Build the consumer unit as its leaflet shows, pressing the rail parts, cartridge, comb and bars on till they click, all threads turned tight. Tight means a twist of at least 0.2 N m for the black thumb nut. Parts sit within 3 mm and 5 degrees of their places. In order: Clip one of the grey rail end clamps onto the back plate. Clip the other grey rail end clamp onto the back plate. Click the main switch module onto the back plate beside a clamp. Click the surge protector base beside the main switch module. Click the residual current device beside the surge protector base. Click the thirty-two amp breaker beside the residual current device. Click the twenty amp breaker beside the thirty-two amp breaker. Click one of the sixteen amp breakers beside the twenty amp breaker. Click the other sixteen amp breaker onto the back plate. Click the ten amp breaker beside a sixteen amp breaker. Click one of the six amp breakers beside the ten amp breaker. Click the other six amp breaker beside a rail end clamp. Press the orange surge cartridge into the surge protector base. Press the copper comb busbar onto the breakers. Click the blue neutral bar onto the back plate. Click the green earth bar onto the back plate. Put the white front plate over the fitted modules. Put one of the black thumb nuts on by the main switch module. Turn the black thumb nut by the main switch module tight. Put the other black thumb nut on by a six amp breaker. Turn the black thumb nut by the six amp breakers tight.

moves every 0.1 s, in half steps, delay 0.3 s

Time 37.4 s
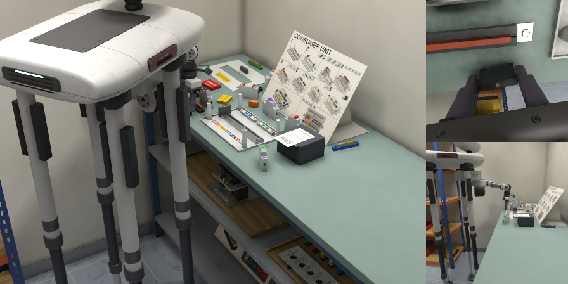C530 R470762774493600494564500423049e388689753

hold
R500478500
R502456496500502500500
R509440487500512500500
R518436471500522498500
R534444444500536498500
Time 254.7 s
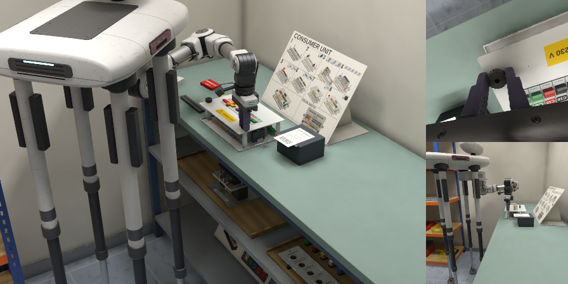C530 R524747708499600500472500596024e488701789

R502500502498572498507
R502500502500528498500
hold
R500500500
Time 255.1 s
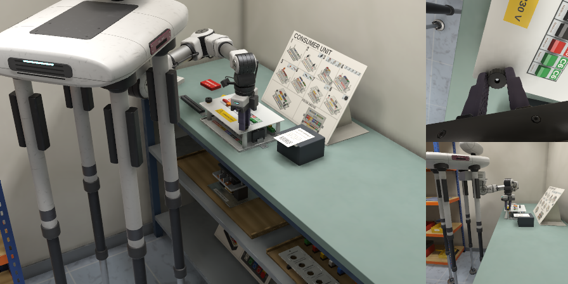C530 R524747708500600500554500584024e488701790

hold
R500500498498492500500
R500500500498450500500
R500500500500406502500
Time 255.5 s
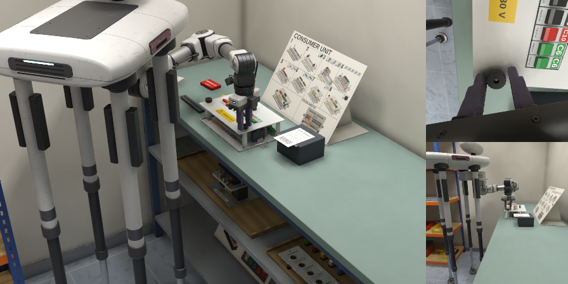C530 R524747708500600500564499576031e488701790

R500500500500384502500
R500500500500380500500
R500500500500378500500
R500500500500378500500
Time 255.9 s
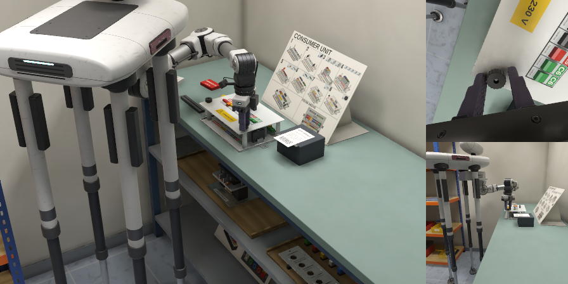C530 R524747708500600500524500597031e488699790

R500500500500378500500
R500500500498380500500
R500500500498380500500e494478498
R500500500500378500500
